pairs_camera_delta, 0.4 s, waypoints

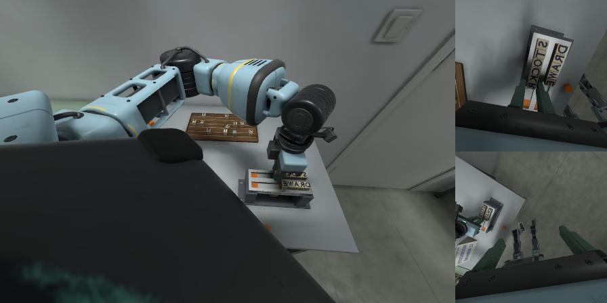R 314 64 55, 0 63 78, 65 59 -48, 110. L 141 58 429, 0 63 78, -7 78 -63, 22. Base. Head 50 51. Camera 477, 0 -63 -78

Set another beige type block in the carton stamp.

R: position x=+0 y=+0 z=+0 | L: position x=-22 y=-47 z=+10 rotation rx=+0.0 ry=-4.6 rz=-5.7 | base forward=+0 left=+0 turn_left=+0.0 | head pan=-0.1 tilt=-0.1
